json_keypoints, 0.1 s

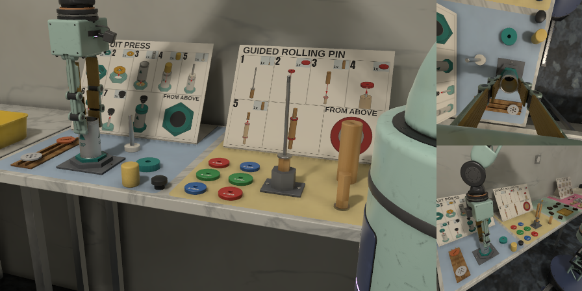R 797 -373 114, 1 0 -100, -1 100 0, 50. Base. Camera 157 519 419, 30 -89 -33, -95 -32 0
{"arm": {"points": [796.3, -372.6, 234.1, 797.7, -408.1, 114.2, 796.8, -338.1, 113.9]}, "base": [0.0, 0.0, 0.000]}

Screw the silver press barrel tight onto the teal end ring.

{"arm": {"points": [797.3, -373.6, 233.1, 786.7, -401.7, 113.0, 807.8, -344.5, 113.2]}, "base": [0.1, 0.0, 0.000]}
